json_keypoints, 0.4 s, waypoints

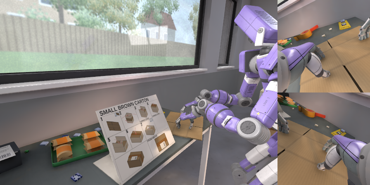R 450 -210 30, 7 24 -97, 100 -7 5, 53, tips 15 13 125, 21 82 125, 4 82 125, -12 82 122. L 465 -17 28, 3 -25 -97, -100 8 -5, 54, tips 15 -13 125, 21 -82 125, 4 -82 125, -12 -82 122. Base. Camera 464 1013 477, 30 -93 -22, -95 -32 2
{"right": {"points": [441.9, -239.1, 146.3, 413.8, -207.6, 28.1, 486.9, -213.1, 32.1], "thumb": [15.2, 13.4, 124.7], "index": [21.0, 81.7, 125.1], "middle": [4.2, 81.9, 124.7], "ring": [-12.4, 82.4, 121.7]}, "left": {"points": [461.9, 12.8, 144.0, 428.5, -13.7, 25.9, 502.3, -19.7, 29.6], "thumb": [14.9, -13.0, 124.5], "index": [20.9, -81.8, 125.1], "middle": [4.1, -82.2, 124.8], "ring": [-12.4, -82.3, 121.6]}, "base": [0.0, 0.0, 0.000]}

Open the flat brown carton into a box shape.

{"right": {"points": [437.5, -255.4, 163.6, 404.0, -226.7, 45.4, 481.8, -225.4, 49.3], "thumb": [12.9, 9.3, 125.0], "index": [20.9, 81.7, 125.1], "middle": [4.2, 82.0, 124.7], "ring": [-12.5, 82.1, 121.7]}, "left": {"points": [433.2, 16.0, 162.8, 400.8, -13.2, 44.3, 479.1, -11.7, 48.5], "thumb": [16.5, -8.7, 124.5], "ring": [-12.4, -82.0, 121.6]}, "base": [0.0, 0.1, 0.000]}
